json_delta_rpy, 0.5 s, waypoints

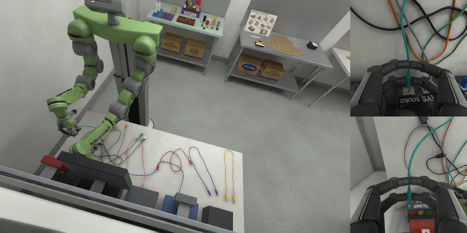R 532 -130 161, 13 0 -99, 1 100 0, 0, tips 18 -4 130, 18 7 130, -18 11 129, -18 -10 129. L 663 61 29, 6 11 -99, -1 99 11, 0, tips 18 6 130, 18 -5 131, -18 -10 129, -18 10 129. Base. Camera 895 489 1124, -59 -2 -81, -22 96 14

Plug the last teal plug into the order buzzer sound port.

{"right": {"position": {"x": 0.3, "y": 1.4, "z": -0.5}, "rotation": {"roll": -0.1, "pitch": -0.1, "yaw": 0.2}, "thumb": {"thumb_x": 0.5, "thumb_y": 20.6, "thumb_z": -18.5}, "index": {"index_x": 0.0, "index_y": -32.5, "index_z": -31.4}, "middle": {"middle_x": 0.0, "middle_y": -32.0, "middle_z": -27.1}, "ring": {"ring_x": 0.0, "ring_y": 31.4, "ring_z": -28.8}}, "left": {"position": {"x": 20.7, "y": 1.1, "z": 1.4}, "rotation": {"roll": -0.4, "pitch": -2.5, "yaw": -0.3}, "thumb": {"thumb_x": 0.6, "thumb_y": -21.7, "thumb_z": -18.6}, "index": {"index_x": 0.0, "index_y": 33.0, "index_z": -33.3}, "middle": {"middle_x": 0.0, "middle_y": 32.0, "middle_z": -27.0}, "ring": {"ring_x": 0.0, "ring_y": -31.4, "ring_z": -26.9}}, "base": {"forward": 0.0, "left": -0.1, "turn_left": 0.0}}
